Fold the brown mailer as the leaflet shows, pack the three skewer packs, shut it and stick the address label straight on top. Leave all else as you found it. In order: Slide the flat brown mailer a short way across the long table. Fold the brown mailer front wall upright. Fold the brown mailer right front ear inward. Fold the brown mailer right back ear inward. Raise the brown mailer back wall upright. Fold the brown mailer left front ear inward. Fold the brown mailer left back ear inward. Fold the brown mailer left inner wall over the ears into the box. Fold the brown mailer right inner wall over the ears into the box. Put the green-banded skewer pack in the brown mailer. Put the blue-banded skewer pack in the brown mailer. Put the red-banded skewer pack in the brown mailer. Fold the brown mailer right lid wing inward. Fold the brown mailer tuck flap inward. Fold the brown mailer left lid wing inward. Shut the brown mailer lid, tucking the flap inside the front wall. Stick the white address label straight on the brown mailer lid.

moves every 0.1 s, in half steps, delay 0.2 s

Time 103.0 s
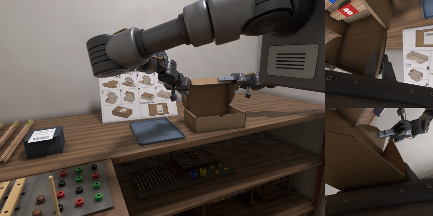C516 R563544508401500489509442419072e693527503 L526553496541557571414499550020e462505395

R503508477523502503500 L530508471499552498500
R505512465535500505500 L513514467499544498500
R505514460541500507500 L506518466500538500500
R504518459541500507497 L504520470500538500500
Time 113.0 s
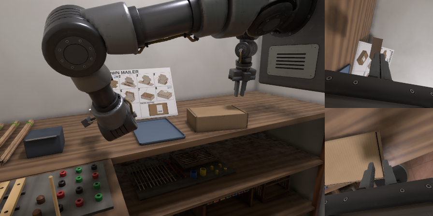C516 R588558495497598517598500518020e635457509 L439554446448514584492401512000e459498349

L608500560500504500500
L612502551500504500500e525588555
L616506541500504500500e541608539
L618508533500504500500e556622530
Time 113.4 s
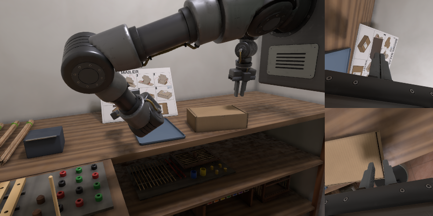C516 R588558495497598517598500518020e635457509 L462553461450514586493401512000e461514366

L620508528e573630527
L622508524503504501500e592636519
L621508522e609634513
L621508522501504502500e627630508
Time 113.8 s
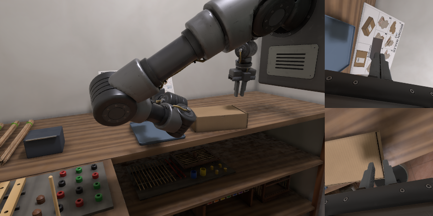C516 R588558495497599517598500518020e635457509 L486555468452515587493401513000e475539371

L621508522e644620505
L621508522501504502500e654606499
L621508522e664590493
L624508523500504500500e671574489
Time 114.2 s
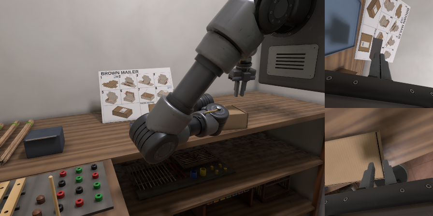C516 R588558495497599517598500518020e635457509 L507557472454514588493401513000e495558372

L624508523500504500500e677554486
L624508523e667536489
L621510522500504500500e656520491
L620508523e632508500
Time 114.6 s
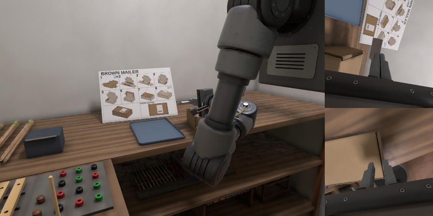C516 R588558495497599517598500518020e635457509 L534558477456514589494401513000e538575371

L610508522500504500500e602500508
L596506518503504501500
L569506511
L543502507500502500500
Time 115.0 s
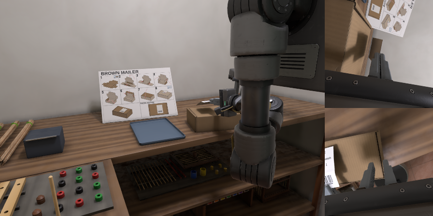C516 R589558495497599517598500518020e635457509 L557560482458514590494401513000e560575372

L518502503
hold
L500500500
hold
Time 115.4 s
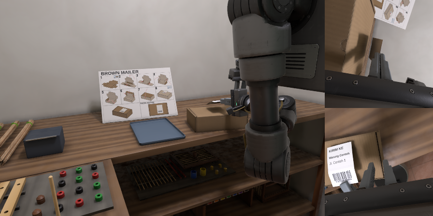C516 R589558495497599517598500518020e635457509 L565561483459514590495401513000e565575373

hold
hold
hold
L499500498
hold
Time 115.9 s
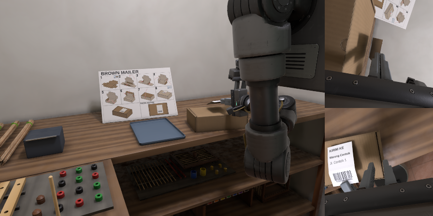C516 R588558495497599517598500518020e635457509 L565561483459514590495401513000e565575373

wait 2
R467512510495502499500 L508520493500504500500
R433526520488504500500 L515536489500506500500
R413534525486506499500 L514544488500508500500
R412534523486506499500 L509540492
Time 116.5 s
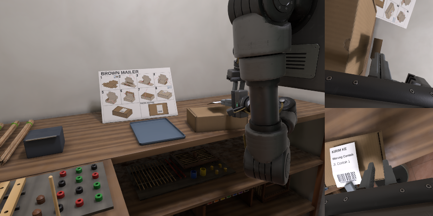C516 R585560496498599515599500517020e634458509 L566563482461514591495401513000e564575372

R424536521487504498500 L506534494500504500500
R442536515490502499500 L503528498
R467536510 L502516499
R484534505
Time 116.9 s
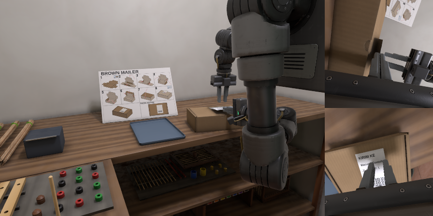C516 R568568501500600504599500513020e621469505 L568571481464514592495401513000e560575368

R495534503
R498532501
R502520499
hold
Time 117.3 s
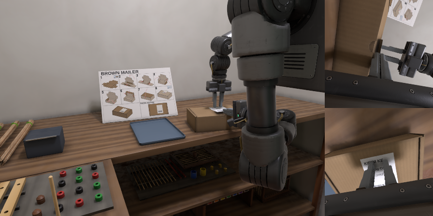C516 R565574502500600504599500513021e618474504 L568572481464514592496401513000e560575368

R500510500
hold
hold
L499492503501500497513
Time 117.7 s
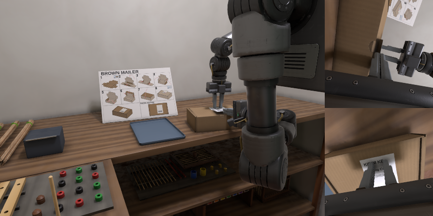C516 R565574502500600504599500513021e618474503 L568572481464514592496401513000e560575368

L498484501
L498484485
L497490463
L496492449e489498458
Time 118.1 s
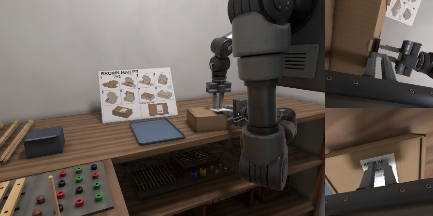C516 R565574502500600504599500513020e618474503 L568570481464513592496401513013e560575368

L486492452e482498462
R502494499 L461486469e466500473
R502482492 L435478484e450502485
R505480465e501478497 L421470495e438500497
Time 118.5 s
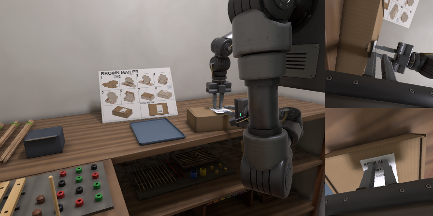C516 R565574501500600504599500513020e618474504 L565568471464514592495401513013e556575359

R508492438e495488496 L417470497500500500540e433498500
R507514445e493508495 L420470498500500500540e432494502
R503528473e491520496 L418472499500498500540
R501524495 L418472501500498500540
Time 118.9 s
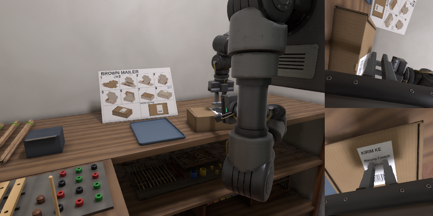C516 R567573493499600504599500513020e618472503 L549562470464514592495401513026e543575359

L422474501500500500540
R500496500 L449484499
R500482493
R505480465 L498498501
